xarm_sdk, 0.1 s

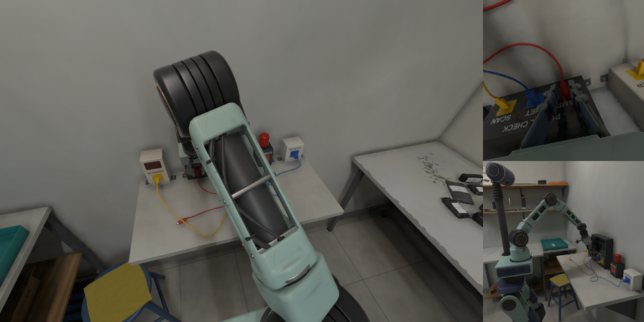R 635 142 69, 34 0 -94, 1 100 0, 24. Base. Camera 1 115 681, 72 -18 -67, -24 -97 0
arm.set_servo_cartesian([635.4, 141.6, 68.6, 179.8, 19.8, 179.6])
arm.set_gripper_position(146)
base.move(0.0, 0.0, 0.0)

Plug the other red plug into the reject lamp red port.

arm.set_servo_cartesian([633.5, 142.1, 74.6, 179.8, 19.8, 179.6])
base.move(0.1, 0.0, 0.0)
